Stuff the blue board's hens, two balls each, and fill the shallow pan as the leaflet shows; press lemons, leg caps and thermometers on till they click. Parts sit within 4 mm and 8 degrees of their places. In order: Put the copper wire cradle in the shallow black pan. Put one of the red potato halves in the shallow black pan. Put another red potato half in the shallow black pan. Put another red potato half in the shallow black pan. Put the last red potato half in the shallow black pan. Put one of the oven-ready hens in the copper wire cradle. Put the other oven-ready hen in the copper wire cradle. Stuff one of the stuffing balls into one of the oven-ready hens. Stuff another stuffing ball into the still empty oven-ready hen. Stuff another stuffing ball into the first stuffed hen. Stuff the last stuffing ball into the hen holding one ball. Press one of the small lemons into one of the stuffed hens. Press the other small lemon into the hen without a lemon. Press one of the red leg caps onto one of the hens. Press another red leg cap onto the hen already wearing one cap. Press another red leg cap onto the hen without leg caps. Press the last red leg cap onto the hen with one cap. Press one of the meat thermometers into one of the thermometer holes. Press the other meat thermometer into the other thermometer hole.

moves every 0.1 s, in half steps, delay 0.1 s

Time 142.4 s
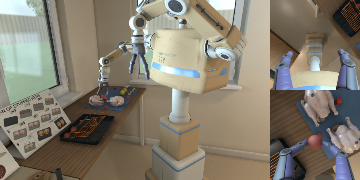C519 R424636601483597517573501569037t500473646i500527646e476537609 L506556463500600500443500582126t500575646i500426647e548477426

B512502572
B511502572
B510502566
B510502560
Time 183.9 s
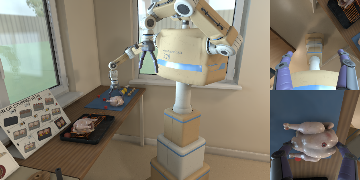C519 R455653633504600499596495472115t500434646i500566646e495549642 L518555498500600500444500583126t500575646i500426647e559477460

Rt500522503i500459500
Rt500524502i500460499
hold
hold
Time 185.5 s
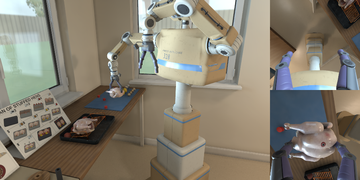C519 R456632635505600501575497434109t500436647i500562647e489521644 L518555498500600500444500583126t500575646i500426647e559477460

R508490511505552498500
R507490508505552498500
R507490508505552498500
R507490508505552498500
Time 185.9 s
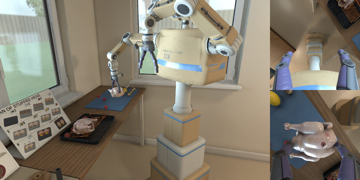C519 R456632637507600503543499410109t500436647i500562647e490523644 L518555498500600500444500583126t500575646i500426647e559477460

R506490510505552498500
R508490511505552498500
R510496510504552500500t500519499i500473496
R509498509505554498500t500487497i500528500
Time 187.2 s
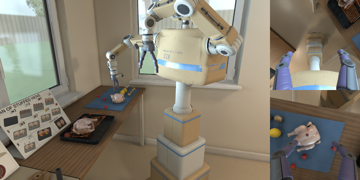C519 R456632641509600503490504401104t500439646i500560647e491525645 L518555498500600500444500583126t500575646i500426647e559477460

R492508510491458509500t500493501i500504500
R492510510491454509500t500491499i500512498
R491508509491454509500t500498500i500503500
R494506506493466508500t500489496i500512496
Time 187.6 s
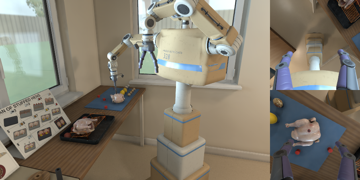C519 R453635642504600498522497402126t500428646i500571646e491526645 L518555498500600500444500583126t500575646i500426647e559477460

R498504503496478507500
R501500503498488503500t500494497
hold
hold
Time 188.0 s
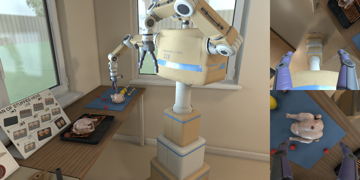C519 R451636643502600496536495407126t500419643i500580643e491527645 L518555498500600500444500583126t500575646i500426647e559477460

R507494499
hold
hold
hold
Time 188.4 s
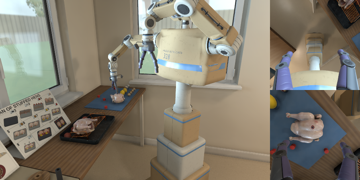C519 R452636643502600496536495407126t500419642i500580643e491527645 L518555498500600500444500583126t500575646i500426647e559477460

hold
R509494500
R511492501
hold
hold
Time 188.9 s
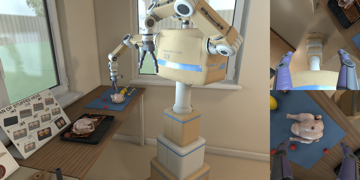C519 R452636644502600496536496407126t500419642i500580643e491525645 L518555498500600500444500583126t500575646i500426647e559477460

hold
hold
B495496499
B488490497
B484487496
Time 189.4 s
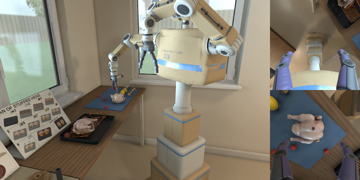C519 R453636646502600496536496407126t500419642i500580643e492525648 L519556500500600500445500583126t500575646i500426647e560477464

B485488497
hold
hold
hold
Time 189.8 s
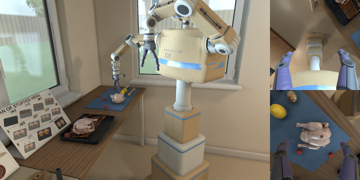C519 R456636653501600495535495407126t500419642i500580643e494525653 L521555507500600499445501584126t500575646i500426647e561477468

hold
hold
hold
hold
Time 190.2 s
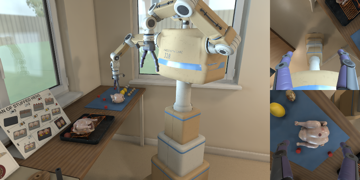C519 R456636653502600496535495407126t500419642i500580643e494525653 L520555506500600500445500584126t500575646i500426647e561477468

hold
hold
hold
R504516500
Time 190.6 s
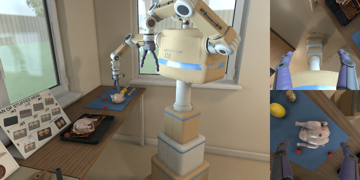C519 R455636652501600496535496407126t500419642i500580643e494525653 L520556506500600500445500584126t500575646i500426647e561477468

R503540502500502500500
R509554500
R508558493
R507548492
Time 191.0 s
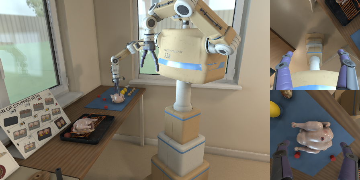C519 R456648652502600495534495406126t500419642i500580643e498544653 L520555506500600500445500584126t500575646i500426647e561477468

R503532495
R503514499
R504502500
hold
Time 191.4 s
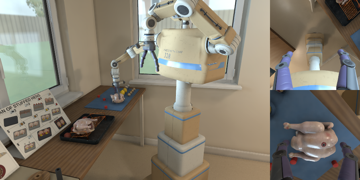C519 R456652652502600496535495406126t500419642i500580643e497549650 L520555506500600500445500584126t500575646i500426647e561477468

Rt500507503i500494503
Rt500513504i500488504
Rt500512503
Ri500490501
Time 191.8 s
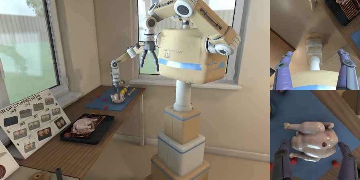C519 R455652652502600496534495406124t500430646i500571646e497549651 L520555506500600500445500584126t500575646i500426647e561477468

Ri500488500
Rt500501500i500489500
Rt500508500i500501500
Rt500504502i500493502
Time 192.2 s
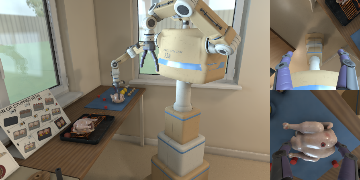C519 R456653652502600496534496406116t500433646i500565646e498549651 L520555506500600500445500584126t500575646i500426647e561477468

Rt500512503i500478503
Rt500519504i500461502
Rt500523504i500459501
Rt500524502i500459499
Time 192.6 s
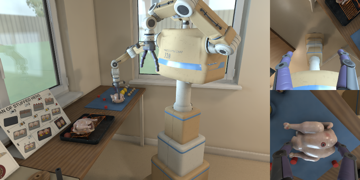C519 R456652652502600496534495406110t500435647i500562647e497549651 L520555506500600500445500584126t500575646i500426647e561477468

hold
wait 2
R504474500
R504452500
R503430502
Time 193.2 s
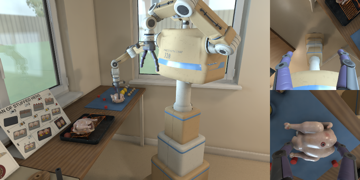C519 R456650652502600496534495406109t500436647i500562647e498544653 L520556506500600500445500584126t500575646i500426647e561477468

R503416502501504503500
R505418498502516501500
R511432492500528496500
R513454501501542494500
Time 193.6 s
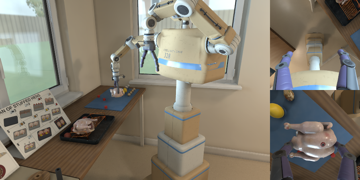C519 R456635652501600497527497404109t500436647i500561647e492520652 L520555506500600500445500584126t500575646i500426647e561477468

R510476508502550497500
R511488509504550497500
R512490507505550496500
R510490506505550496500
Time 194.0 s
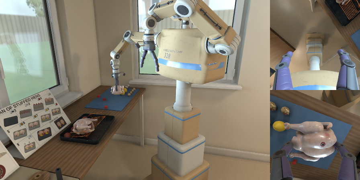C519 R457632654503600499490499400109t500436647i500561647e492519652 L520555506500600500445500584126t500575646i500426647e561477468

R509488505505550496500
R510488506505550496500
R511490504505550496500
R510490506505550496500
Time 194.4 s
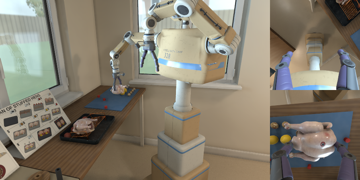C519 R458631655507600500453503412109t500436647i500561647e493521653 L520555506500600500445500584126t500575646i500426647e561477468

R510488506504550497500
R512488507504550497500
R510490506505550496500
R511490504505552496500
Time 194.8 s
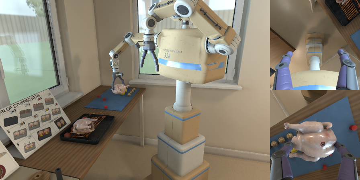C519 R459631656509600500427507432109t500436647i500562647e494521653 L520555506500600500445500584126t500575646i500426647e561477468

R511490504505548496500
R510488506505548496500
R513488505504550497500
R513488505504550497500
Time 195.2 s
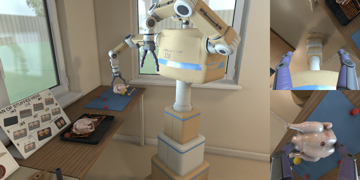C519 R460630658513599499405512471109t500436647i500561647e494524654 L520555506500600500445500584126t500575646i500426647e561477468

R512488507505550496500
R513490505505548496500
R511490504504544497500
R511490504504534497500
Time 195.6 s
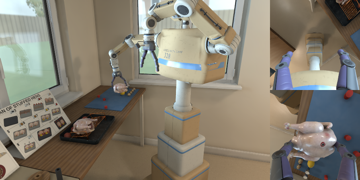C519 R461630659515599497401515508109t500436647i500562647e494526654 L520555506500600500445500584126t500575646i500426647e561477468

R508490502503522499500
R509490500500512500500
hold
hold
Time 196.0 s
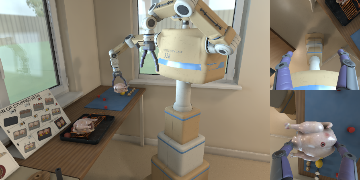C519 R462629660516599496404516523109t500436647i500562647e494525654 L520555506500600500445500584126t500575646i500426647e561477468

R508492498
hold
hold
hold
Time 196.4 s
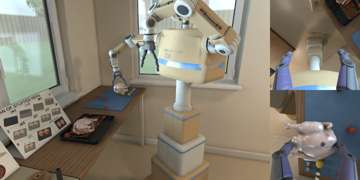C519 R462629659515599496404516523109t500436647i500562647e494525654 L520555506500600500445500584126t500575646i500426647e561477468

B502502500
B507505500
R506490497 B512508500
Rt500524502i500462499 B516511500
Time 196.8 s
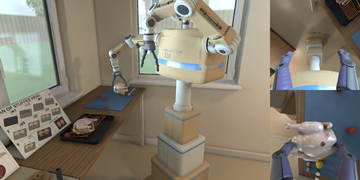C519 R461629657515599496404516523109t500436647i500562647e493525650 L520555504500600499445500584126t500575646i500426647e560477464

B521514500
B526517500
B530520500
B533522500
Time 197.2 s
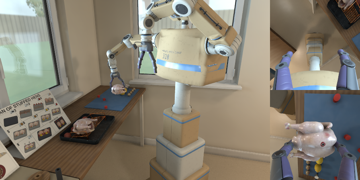C519 R456629646515599496404516523109t500436647i500562647e488525639 L515556492500600500445500584126t500575646i500426647e555477452

B538525500
B541527501
B542529501
B545530500
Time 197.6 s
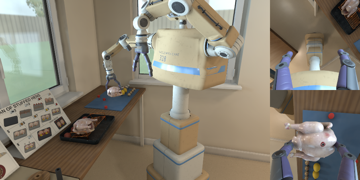C519 R448629627515599496404516522109t500436647i500562647e480525619 L507555474500600500445500583126t500575646i500426647e547477433

B547531500
B547532500
B547532500
B548532500
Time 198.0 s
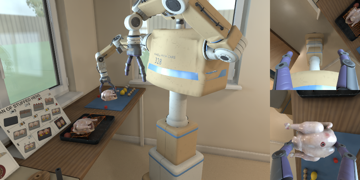C519 R439629605515599496404516522109t500436647i500562647e470525596 L497555451500600500445500583126t500575646i500426647e537477410

B547531501
B546531501
B544530500
B543529500
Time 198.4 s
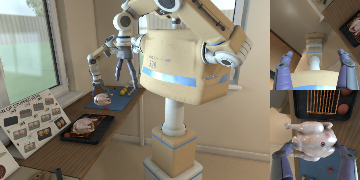C519 R429629582515599496404516522109t500436647i500562647e461525573 L488555428500600500445500583126t500575646i500426647e528477388

B540526500
B538525500
B533523500
B530520500
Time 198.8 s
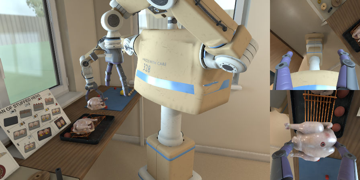C519 R421629562515599496404516522109t500436647i500562647e453525555 L480555409500600500445500583126t500575646i500426647e520477369

B525517500
B522515500
B517511500
B512507500
